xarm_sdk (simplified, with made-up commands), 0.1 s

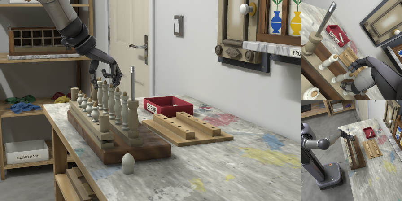R 511 -95 140, 2 -2 -100, 100 -1 2, 39, tips 13 13 104, 20 64 105, 5 65 105, -8 34 56. Base. Camera 162 -1399 364, 35 92 -20, 94 -35 0
arm.set_servo_cartesian([510.9, -95.4, 140.2, 178.9, 0.9, 89.2])
arm.set_gripper_position(407)
arm.move_thumb(12.6, 13.5, 104.4)
arm.move_index(20.4, 64.4, 105.0)
arm.move_middle(5.0, 64.9, 105.2)
arm.move_ring(-7.9, 33.6, 55.7)
base.move(0.0, 0.0, 0.0)

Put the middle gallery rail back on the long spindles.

arm.set_servo_cartesian([510.9, -95.3, 146.5, 178.9, 0.9, 89.2])
arm.move_thumb(12.9, 13.5, 104.3)
arm.move_index(20.3, 64.5, 105.0)
arm.move_middle(5.0, 64.7, 105.2)
arm.move_ring(-7.9, 33.7, 55.7)
base.move(0.1, 0.0, 0.0)
